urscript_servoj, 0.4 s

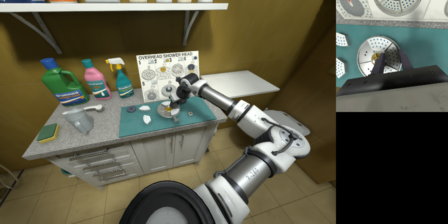R joints 67 94 -83 108 -90 68 13, 791 -50 50, 40 24 -89, 50 -87 -1, 39. Torso joints 575. Camera 252 -1 500, 72 -1 -70, -1 -100 0
servoj([1.1712, 1.6347, -1.4556, 1.8930, -1.5650, 1.1835, 0.2285])
rq_move(165)
set_torso([0.575])

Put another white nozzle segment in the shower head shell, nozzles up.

servoj([1.1726, 1.6309, -1.4610, 1.8959, -1.5706, 1.1797, 0.2298])
rq_move(130)
